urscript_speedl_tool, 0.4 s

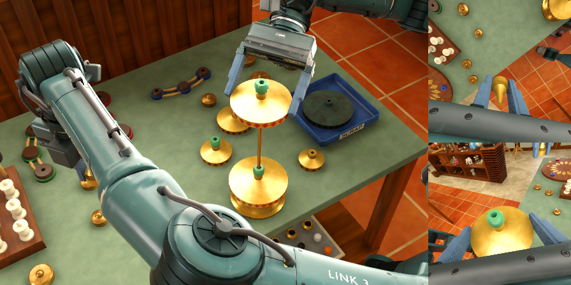R 49 596 588, -38 50 -78, -90 0 44, 102. L -209 596 439, 1 100 0, 92 -1 -39, 27. Base. Camera 891, -4 77 64, 100 5 0

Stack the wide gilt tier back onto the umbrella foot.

speedl(in_tool([-0.046, -0.001, 0.027, 0.00, 0.00, 0.00]), a=5) # right
rq_move(40) # right
speedl(in_tool([0.000, 0.000, 0.000, 0.00, 0.00, 0.00]), a=5) # left
rq_move(255) # left
set_base([0.000, 0.000, 0.000])
